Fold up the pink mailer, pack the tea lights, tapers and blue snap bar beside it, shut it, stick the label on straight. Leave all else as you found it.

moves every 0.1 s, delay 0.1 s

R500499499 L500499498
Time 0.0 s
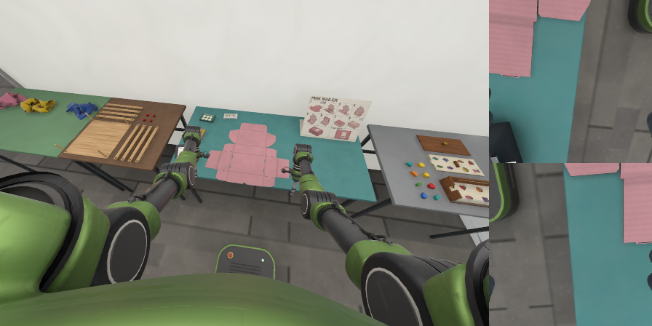C558 R572724357500600500514500599126t500425646i512574647m488574647e564637294 L432716383500600500486500401126t500575645i512426647m488426647e441630319

R503500502503504499500 L510502499502497497500
R507503506507510498500 L525508501506493492500
R511504510511516497500 L539513502509488488500
R512504511513518497500 L545513503510486485500
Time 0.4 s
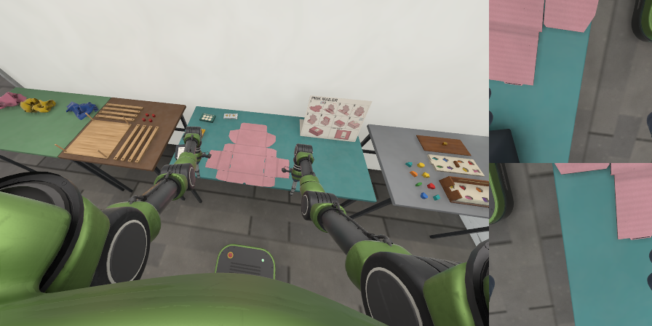C558 R574724359502600504521496598126t500425646i512574647m488574647e565638293 L436718383505600503490504401126t500575645i512426647m488426647e442630318

R513503512513519497500 L546511502510485484500
R513502510513520497500 L545508502509485484500
R513501511513520498500 L543505501507484484500
R512500509512520498500 L542502502506484483500
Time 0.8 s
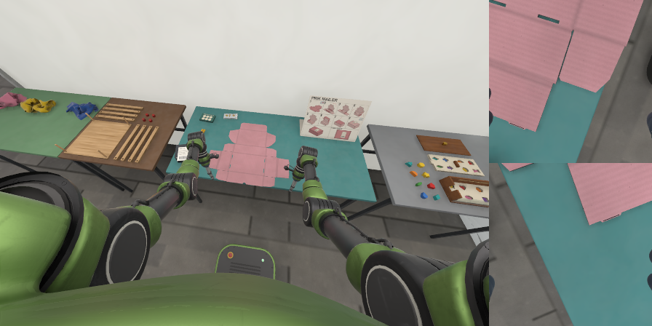C557 R578726364508598518542480589126t500425646i512574647m488574647e566641289 L452722385521596516510515402126t500575645i512426647m488426647e444636312

R513498509512520499500 L541499501505484483500
R513497507511521500500 L540497500505484483500
R513496507511521500500 L539495498503484483500
R512495505510521501500 L538493498502484482500
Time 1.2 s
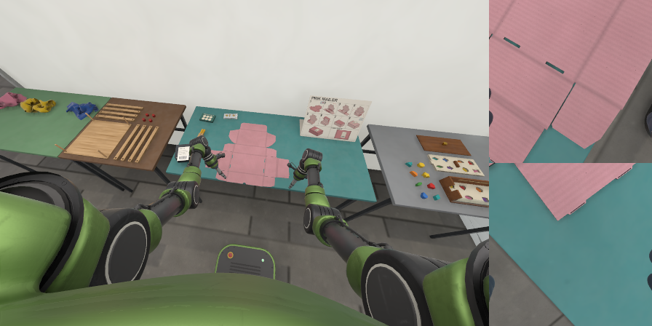C558 R583725367515595528561469573126t500425646i512574647m488574647e567644283 L467722386535590527531516406126t500575645i512426647m488426647e445640306

R512494505510521501500 L536490498501484482500
R512494504510521502500 L534488497500484482500
R512493504510521502500 L531487496499485483500
R512492502510521503500 L529486495498486483500
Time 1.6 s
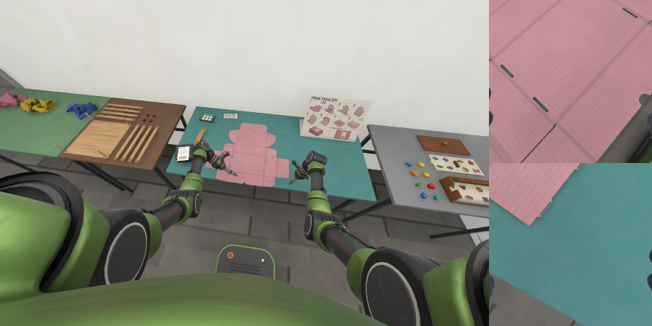C557 R587723370522591534578463551126t500425646i512574647m488574647e567646278 L479719386546581535551508415126t500575645i512426647m488426647e446644299

R511491501510521504500 L523488496498489486500
R511491500509521504500 L515491497499492490500
R510490500509521505500 L508495498500496494500
R510490500509521505500
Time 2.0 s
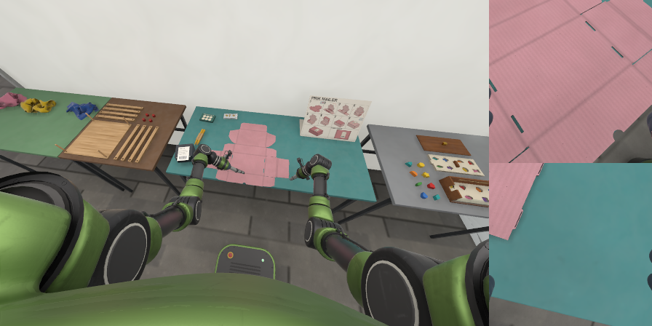C557 R591721370527588538589462525126t500425646i512574647m488574647e567649273 L487715385553575540562497422126t500575645i512426647m488426647e447647294

R509489499509521506500
R509489498509521507500
R509488497508521508500
R509488497508520508500
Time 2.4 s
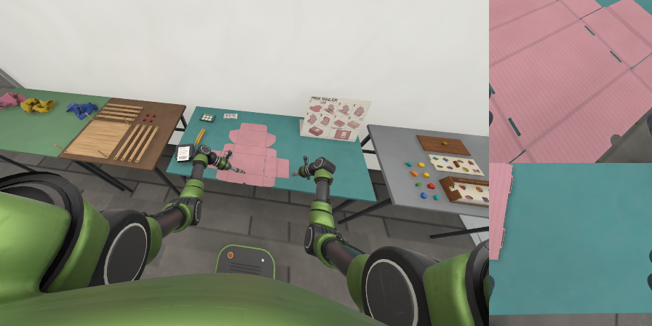C557 R594717370530587540595468498126t500425646i512574647m488574647e566651267 L488715385554574541563497422126t500575645i512426647m488426647e447647293

R507488497507518507500
R506490497507515506500
R504493497505511505500
hold
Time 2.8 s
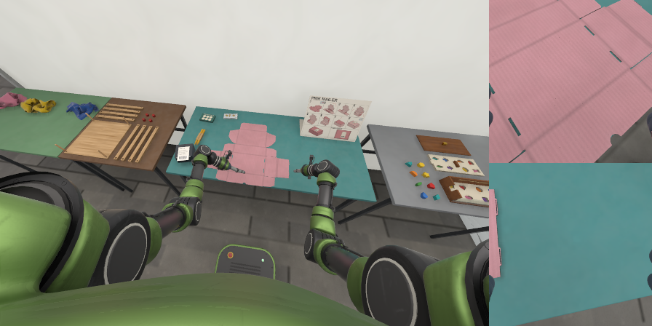C557 R597714370531586540595476478126t500425646i512574647m488574647e566652263 L487715385554574541563497422126t500575645i512426647m488426647e447647293

hold
hold
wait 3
R499498498 L499498498
hold
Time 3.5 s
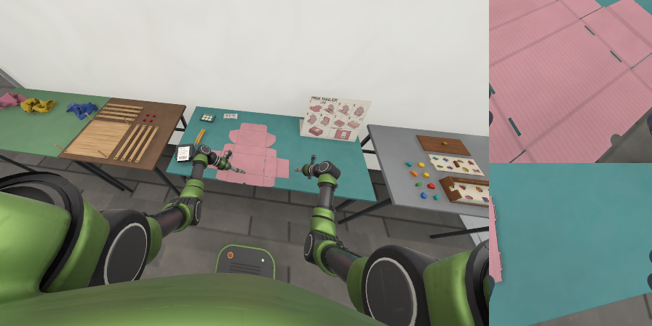C557 R597713370531586541594479473126t500425646i512574647m488574647e565652262 L487715385554574541563497422126t500575645i512426647m488426647e447647293

hold
L500499498
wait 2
B501500500
B507502502
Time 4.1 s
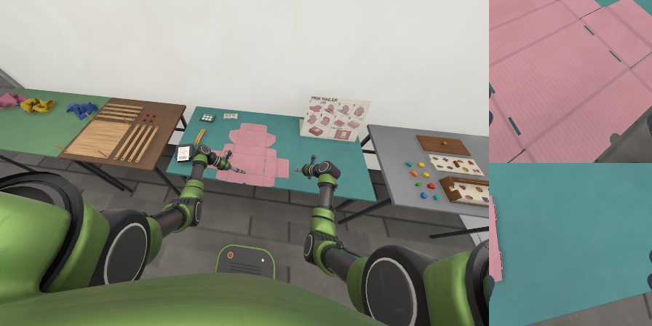C557 R597713369531586541594479473126t500425646i512574647m488574647e565652261 L487714385554574541563497422126t500575645i512426647m488426647e447648293

B517505504
B529509507
B540511509
B547514511
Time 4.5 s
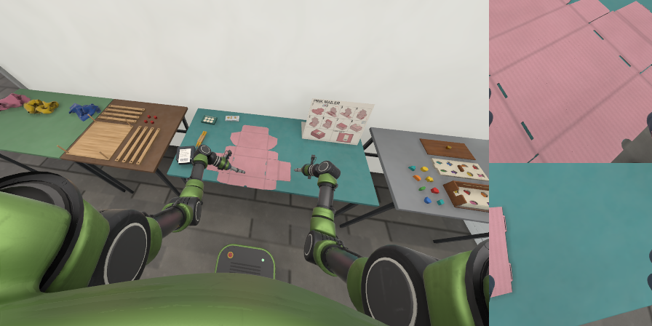C557 R597712371531586541594479473126t500425646i512574647m488574647e565653262 L487714386554574541563497422126t500575645i512426647m488426647e447647294

B551515511
B550515511
R499498497 B547513511
B541512510
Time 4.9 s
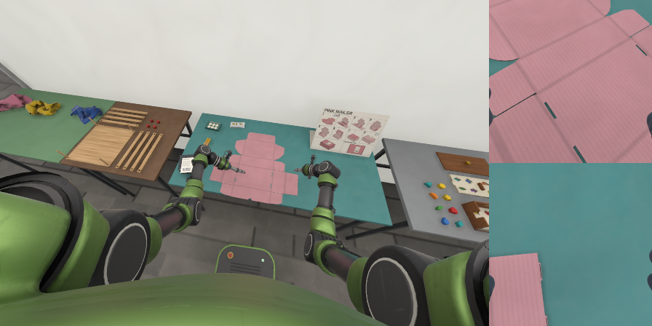C558 R597713369531586540594479473126t500425646i512574647m488574647e566652257 L487715384554574540563496422126t500575645i512426647m488426647e448647289

B532509507
B521506504
hold
hold
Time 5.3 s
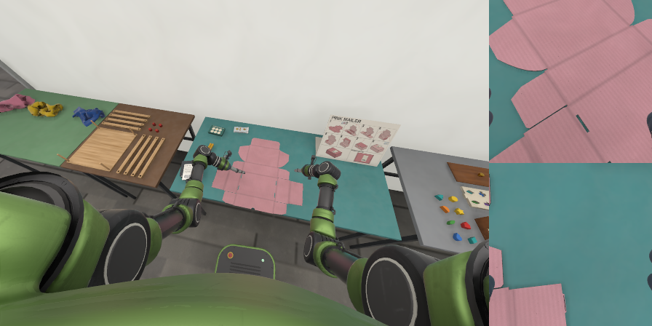C558 R597713368531586540594478473126t500425646i512574647m488574647e566653258 L487715383554574540563496422126t500575645i512426647m488426647e447648290

hold
hold
hold
hold
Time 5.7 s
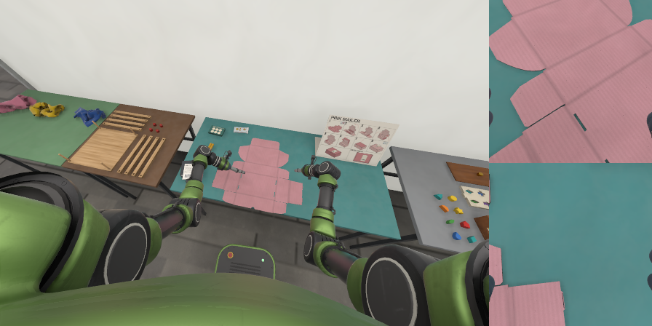C557 R597712370531586541594479473126t500425646i512574647m488574647e565653262 L487714385554574541563497422126t500575645i512426647m488426647e447648294

hold
hold
hold
hold
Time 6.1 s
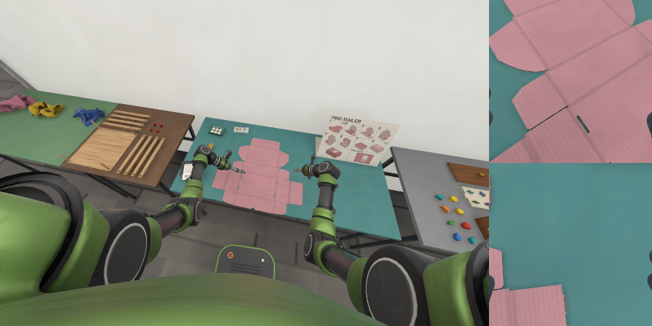C558 R597713369531586541594479473126t500425646i512574647m488574647e565652261 L487714384554574540563497422126t500575645i512426647m488426647e447647292

hold
hold
hold
R500502500 L500502500
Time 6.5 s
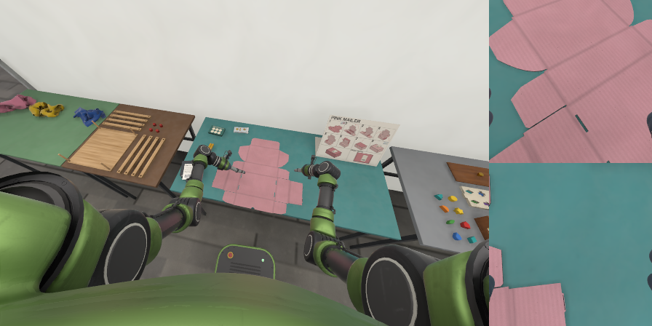C557 R597713369531586541594479473126t500425646i512574647m488574647e565653262 L487714385554574541563497422126t500575645i512426647m488426647e447648293

R500508499e500509501 L500508499e500508501
R500517498e500518501 L500517498e500517501
R499525498e500525501 L500525498e500525502
R500527499e500526502 L500528499e500526502
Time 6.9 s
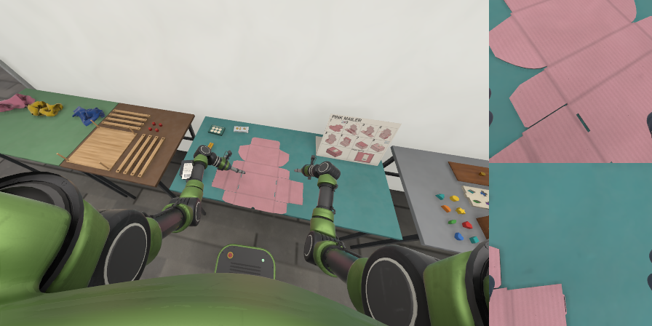C557 R597713369531586541594479473126t500425646i512574647m488574647e565651261 L487715384554574541563497422126t500575645i512426647m488426647e447646293

R500525500e500526502 L500525499e500526502
R500518500e500522501 L499518499e500522501
hold
hold
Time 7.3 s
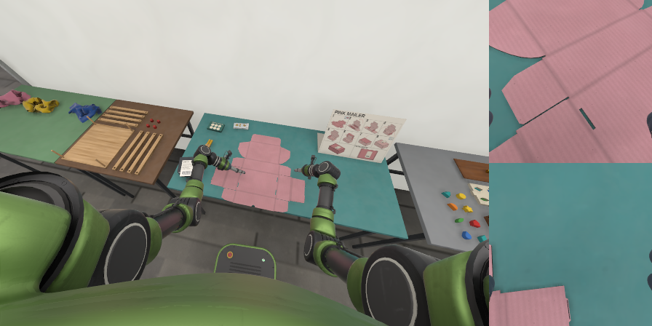C558 R597713369531586541594479473126t500425646i512574647m488574647e565652261 L487714384554574540563497422126t500575645i512426647m488426647e447647293

hold
L500500499
hold
R500500499
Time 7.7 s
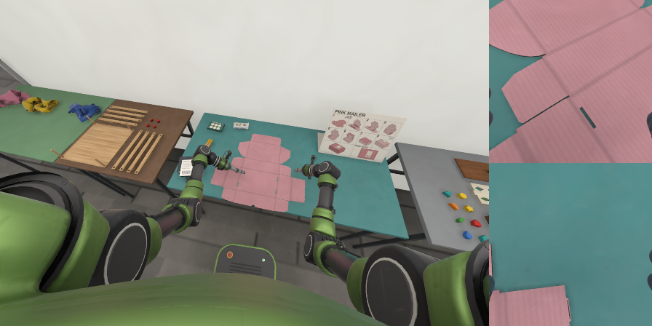C557 R597713369531586541594479473126t500425646i512574647m488574647e565653261 L487714385554574541563497422126t500575645i512426647m488426647e447648293

R500505499 L500505499
R500518500 L500518500
R500530500 L500530500
R500536501 L500536501
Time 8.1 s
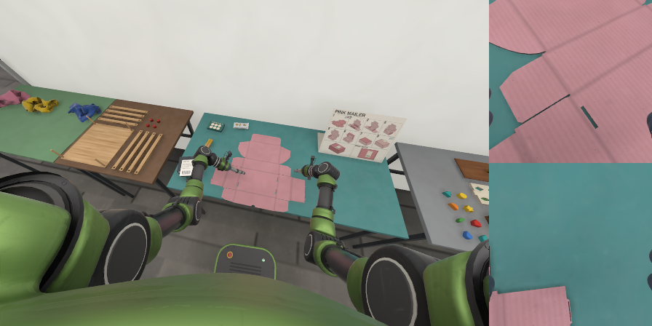C557 R597715369531586541594479473126t500425646i512574647m488574647e565652262 L487716385554574541563497422126t500575645i512426647m488426647e447647294

R499533500 L501533500
R498525498 L501525498
R496517495 L501516494
R495509492 L501508491
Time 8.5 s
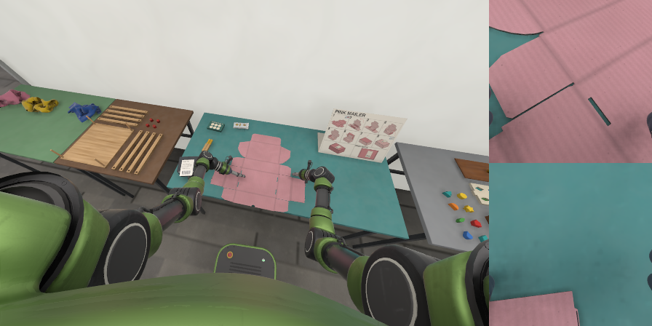C558 R597727369531586541594479473126t500425646i512574647m488574647e566652264 L488729385554574541563497422126t500575645i512426647m488426647e447643301

R494504491 L501503489
L501501492
R497500496 L501500495
hold
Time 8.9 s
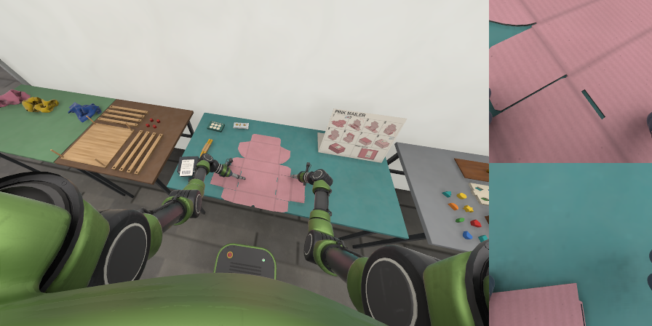C557 R595729368531586541594479473126t500425646i512574647m488574647e565652262 L488730382554574541563497422126t500575645i512426647m488425646e447644300

hold
R500500499
Lm500502501
hold
Rt500499500
Rt500499499 Lm500503501
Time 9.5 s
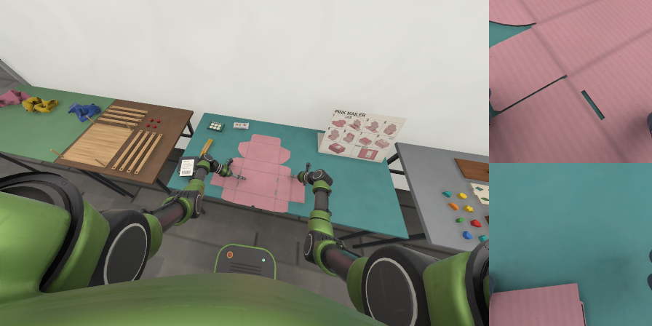C557 R595729367531586541594479473126t500425646i512574647m488574647e565652262 L488730382554574541563497422126t500575645i512426647m488425646e447645299

hold
Rt500498499
hold
Lm500503501
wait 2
B497499500
B487497500
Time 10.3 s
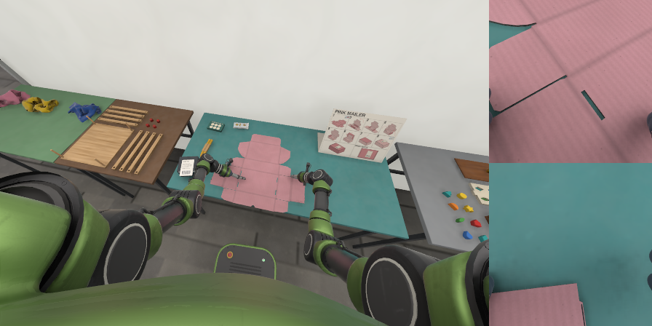C557 R595729367531586541594479473126t500425645i512574647m488574647e565652262 L488730382554574541563497422126t500575645i512426647m488425646e447645299

L500499498 B471495500
Lm500505502 B456492500
Rt500501501 B448490499
Lm500507503 B450490499
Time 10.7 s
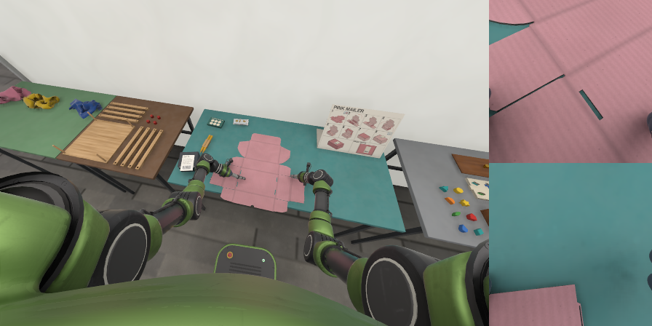C558 R595729365531586541594480473126t500423645i512574647m488574647e565652258 L488731380554574541563497422126t500575645i512426647m488423645e447645294

Lm500507503 B460492499
Rt500501500 Lm500501501 B477496500
Lm500498499
Lm500496499
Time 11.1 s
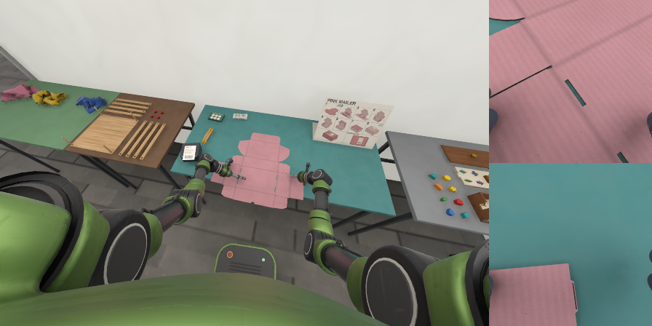C557 R595728370531586542594479473126t500424646i512574647m488574647e565652267 L488729385554573541563498422126t500575645i512426647m488430648e447645304

Lm500497499
hold
Lm500499499
Rt500502501 Lm500498499
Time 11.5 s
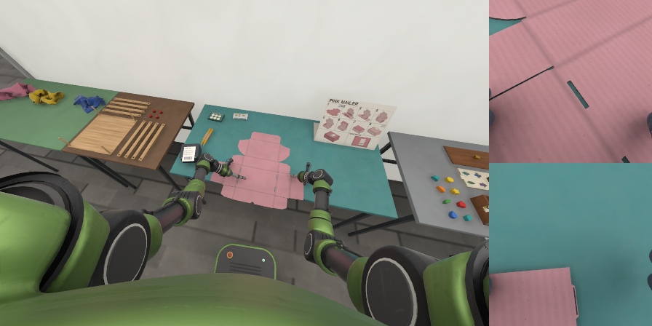C558 R595729367530586541594480473126t500423645i512574647m488574647e566652262 L488730382553574541563498422126t500575645i512426647m488427647e447645298

L499500496498499499500
Rt500503501
L499501499
hold
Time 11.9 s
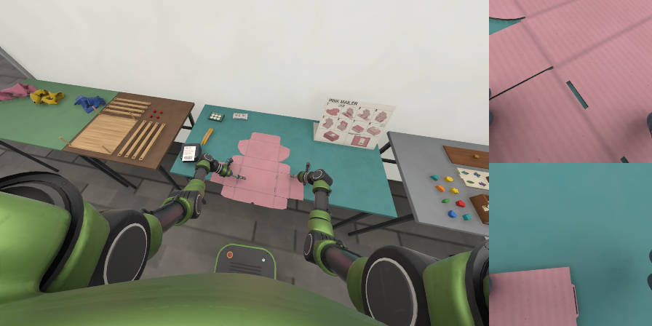C557 R595729368531586541594479473126t500424645i512574647m488574647e565652262 L488730382554574541563497422126t500575645i512426647m488427647e447645299

Rt500503502
Lm500498499
R499499499500500500500t500504502 L499499499500500500500
R496500500 L496500499
R494500500500500499500 L493501499499500499500
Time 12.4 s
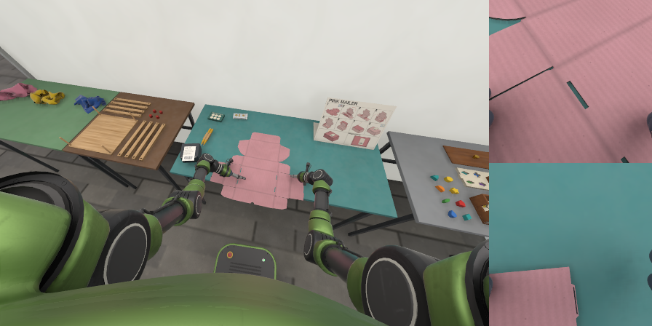C557 R595729368531586541594479473126t500424645i512574647m488574647e565652262 L488730383553574541563498422126t500575645i512426647m488427647e447645299

R494500499t500503501 L492501497m500497499
R496500497 L494501495
Lm500495498
Lm500495498
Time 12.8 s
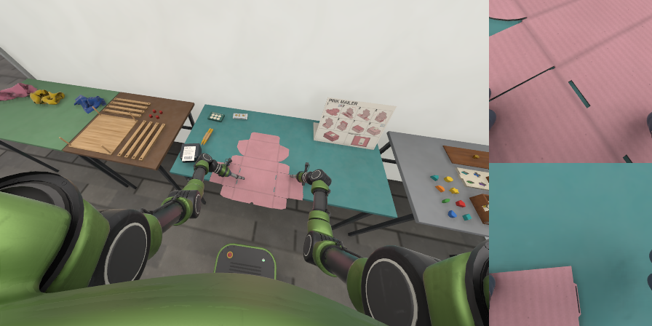C557 R593728368531586541594479473126t500425646i512574647m488574647e564653262 L486730382554573541562498422126t500575645i512426647m488428647e446645299

Lm500495498
hold
Lm500494498
hold
R498500500 L497501499
R496500502 L495501501m500494497
R496500501 L494501500
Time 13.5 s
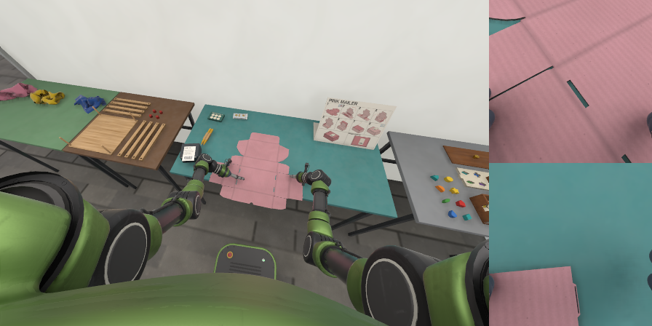C557 R593729367531586541594479473126t500425646i512574647m488574647e564653261 L486730382554573541562498422126t500575645i512426647m488427647e446645299

R497500500 L495501498m500493497
Rt500502501
R499500498 Lm500492497
hold
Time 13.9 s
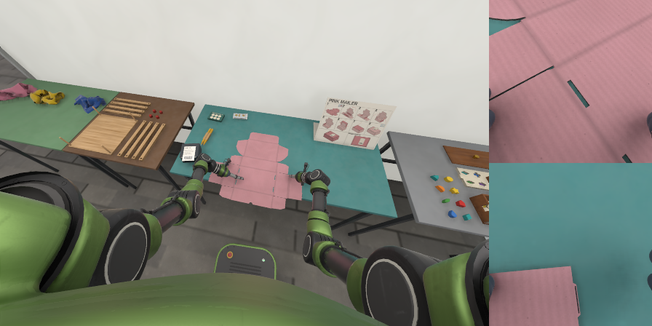C557 R592729368531586541594479473126t500425646i512574647m488574647e564653261 L485730382554573541562498422126t500575645i512426647m488427647e446645299

Rt500503501
Lm500493497
hold
R501501499 L499501498499498500500
R502501498 L500501496
